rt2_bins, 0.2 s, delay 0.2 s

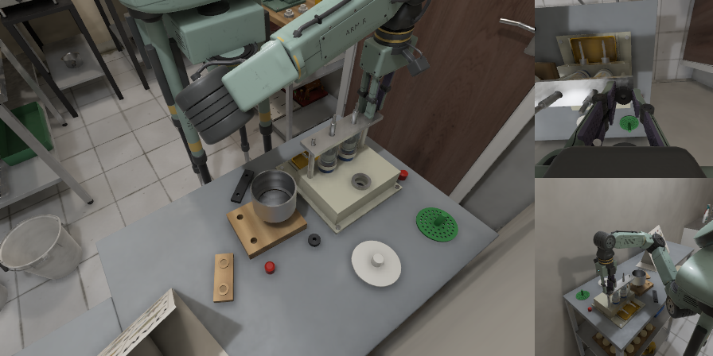R 522 197 196, 0 0 -100, 0 100 0, 25. Base. Camera 868 -249 609, -56 27 -78, 50 86 -6

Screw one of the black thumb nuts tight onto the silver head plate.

0 128 128 128 128 128 40 255 128 128 128
